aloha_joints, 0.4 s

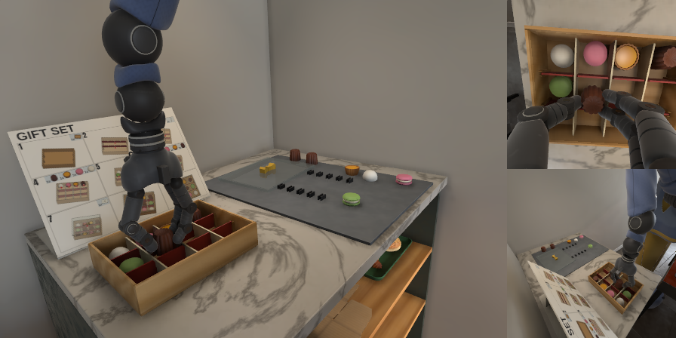R joints -13 130 -40 126 -26 6 -94, 385 -680 923, 1 0 -100, -83 -56 0, 29, tips 0 -26 176, 15 27 178, -15 23 177. Torso joints 728. Base. Camera 308 -107 1225, -18 -94 -30, -98 21 -6
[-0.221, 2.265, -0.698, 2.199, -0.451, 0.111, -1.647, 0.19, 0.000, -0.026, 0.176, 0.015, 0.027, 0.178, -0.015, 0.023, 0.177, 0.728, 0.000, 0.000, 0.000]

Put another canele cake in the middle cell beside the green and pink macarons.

[-0.218, 2.268, -0.700, 2.200, -0.452, 0.114, -1.647, 0.22, 0.000, -0.029, 0.176, 0.015, 0.031, 0.178, -0.015, 0.026, 0.177, 0.728, 0.000, 0.000, 0.000]
